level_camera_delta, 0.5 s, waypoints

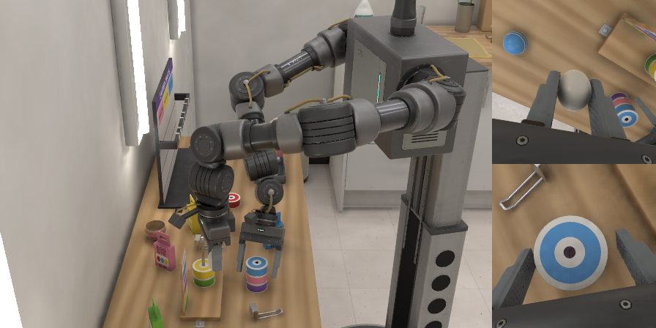R 22 1037 1334, -16 83 -53, -96 0 29, 84. L -75 852 1132, 0 100 0, -28 0 96, 30. Camera 1089, 0 47 88, 100 1 0

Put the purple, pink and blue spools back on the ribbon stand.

R499518498500500500467 L500501500500500500489
